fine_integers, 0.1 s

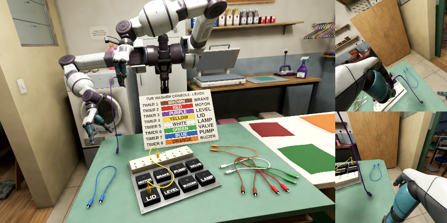R 507 -417 79, 24 44 -87, 87 -49 -1, 85, tips 22 -14 152, 21 128 153, 9 54 93. L 576 -253 383, 1 -9 -100, -100 1 -1, 0, tips 22 -44 152, 24 -71 154, 9 -56 79. Base. Camera 1442 -127 536, -93 8 -35, 11 99 -7
50723,-41743,7944,-24157,-14193,-6422,8467,2158,-1388,15175,2134,12796,15327,891,5442,9274,57585,-25270,38309,21724,-21865,1112,0,2180,-4426,15234,2425,-7113,15444,878,-5587,7892,0,0,0

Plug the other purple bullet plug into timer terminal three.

50919,-41516,7846,-24311,-14130,-6590,7141,2160,-357,15284,2135,12258,15439,892,5443,9285,57586,-25295,38334,21723,-21864,1114,0,2464,-6256,14600,2735,-5266,14719,877,-5598,7897,-2,0,-2
